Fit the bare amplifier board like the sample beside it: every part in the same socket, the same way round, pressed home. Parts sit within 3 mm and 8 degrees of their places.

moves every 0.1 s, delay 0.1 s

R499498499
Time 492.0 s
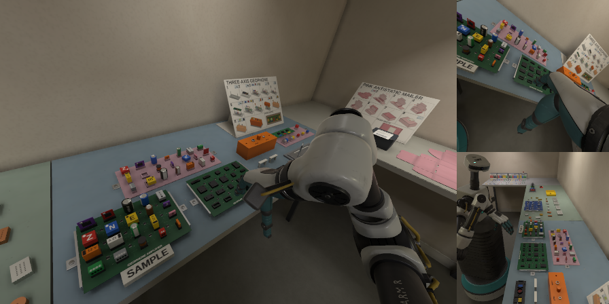C534 R523580314500600500456500590096t515488623i521606624m504606625r487607622l472604602e592583299 E473522

Rm500498500
Ri498500500m500481499r500489501l500498501
Ri496500500m500456485r500458494l502476507
Ri495500500m502445462r502437467l506446496
Rm502460457r503450448l507440468
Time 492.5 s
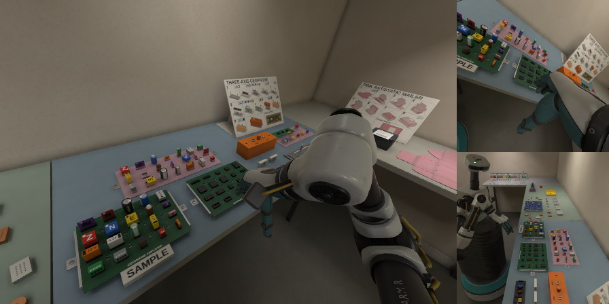C534 R523580314500600500456500590080t515488623i517606624m504560608r488561613l474575609e592583299 E473522

Ri498500500m502483470l505463455
Rr501497480l501490465
Rm500499494l500500486
Rm500500495r500501495l500501494
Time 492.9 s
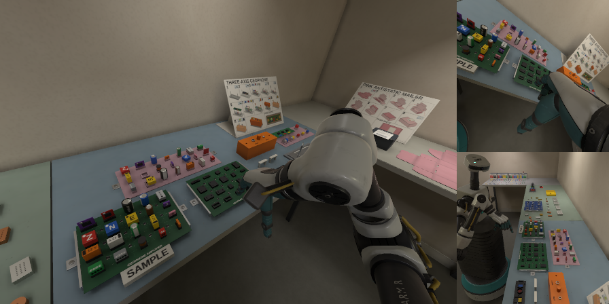C534 R523580314500600500456500590072t515488623i515605624m506543578r490539570l478538563e592583299 E473522

R499496498
R499493498r500500498e503494497
R499488498501500500500r500500499e504490495
R499484498e504486493
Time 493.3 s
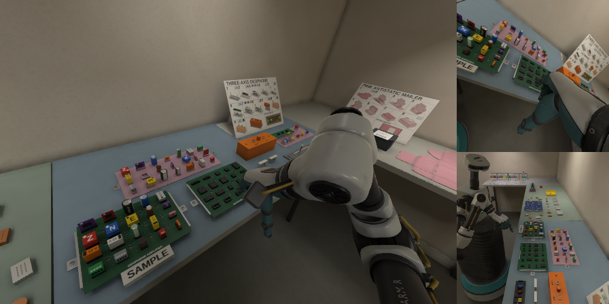C533 R522580315500600500456500590072t515488623i515606624m506543574r490540567l479539560e592583300 E473522

R499481498e503483492
R499477498e502480492
R499474498e501479493
R499471499e500478495
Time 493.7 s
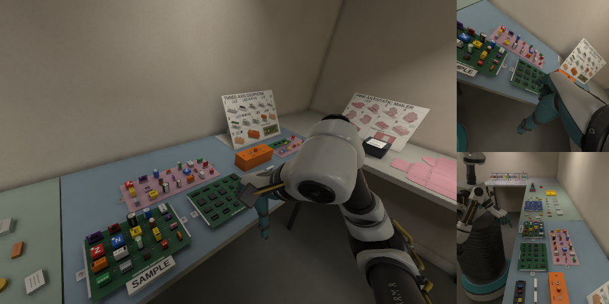C531 R519582320500600501455499590072t515488623i515606624m506543574r490540566l479539560e588587304 E473522

R499468498501500501500e502475495
R500466496502500501500e505471495
R501467495503500501500e506471494
R501468494503500501500e506472494
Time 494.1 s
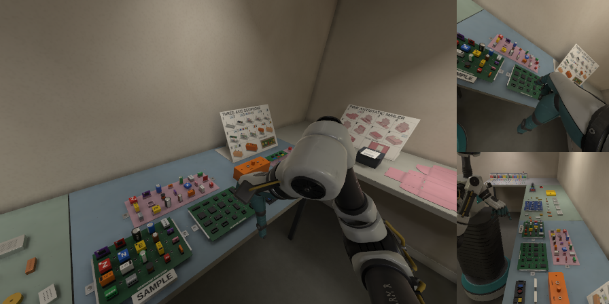C528 R517580325498600503455496589072t515488623i515606624m506543574r490540566l479539560e584588308 E473522

R500468495503500501500e506472495
R500468495502500501500e506472495
R500468495502500501500e506472495
R500468495502500501500e507472495
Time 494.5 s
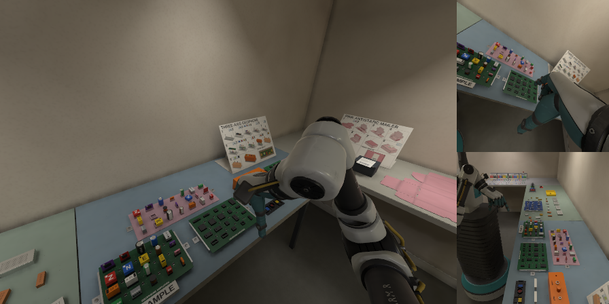C527 R515578328496600506455493589072t515488623i515606624m506543574r490540566l479539560e582589312 E473522

R501468495502500501500e507472495
R500471496e507474495
R500472496502500500500e506474495
R500471496502500500500e506473495
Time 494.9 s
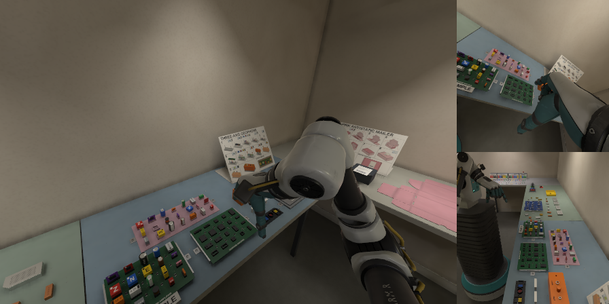C525 R514576330495599509455489589072t515488623i515606624m506543574r490540566l479539560e581587314 E473522

R500469495e507472495
R500470496501501501500e507473496
R500471497e506473496
R499471497501500500500e506473496
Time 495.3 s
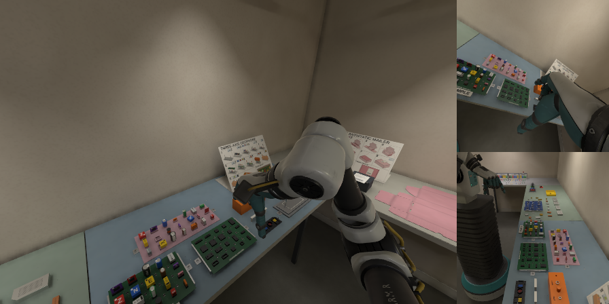C523 R513575332493599511455487589072t515488623i515606624m506543574r490540566l479539560e580586316 E473522

R499473496501500500500e506474496
R499473497501500500500e506474496
R499472497501500500500e506474496
R499473497e506474496
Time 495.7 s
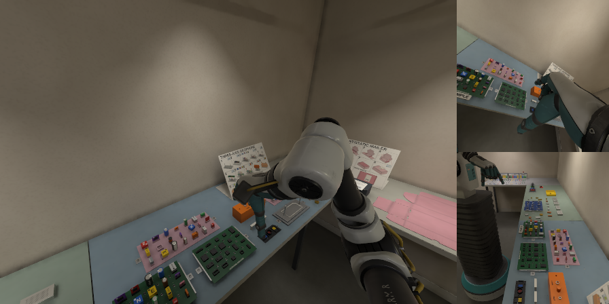C523 R512574333493599513455485588072t515488623i515606624m506543574r490540566l479539560e579586318 E473522

R499476498e507476496
R499481498e509477494
R499486499e511481493
R498489499501500500500e509487495
